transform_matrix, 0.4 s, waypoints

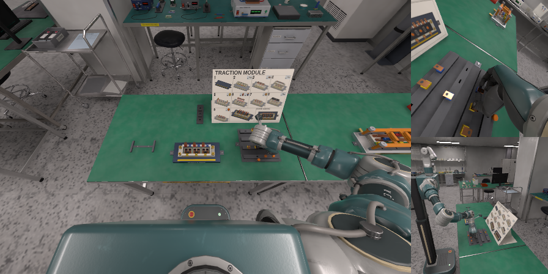R 436 -317 20, 13 5 -99, 0 -100 -5, 9, tips 17 30 106, 18 64 108, 6 44 74, -10 40 66, -22 39 59. Base. Head 0 60. Camera 119 -5 690, 50 0 -87, 0 -100 0
matrix: 0.991 0.005 0.132 0.436 -0.002 -0.999 0.049 -0.317 0.132 -0.049 -0.990 0.020; gripper: 0.009; thumb: 0.017 0.030 0.106; index: 0.018 0.064 0.108; middle: 0.006 0.044 0.074; ring: -0.010 0.040 0.066; little: -0.022 0.039 0.059
base: 0.000 0.000 0.000
head: 0.002 1.050

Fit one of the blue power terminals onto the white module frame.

matrix: 0.991 0.005 0.131 0.436 -0.002 -0.999 0.050 -0.317 0.132 -0.050 -0.990 0.020; gripper: 0.001; thumb: 0.017 0.035 0.106; index: 0.018 0.059 0.108; ring: -0.010 0.040 0.065; little: -0.021 0.039 0.059
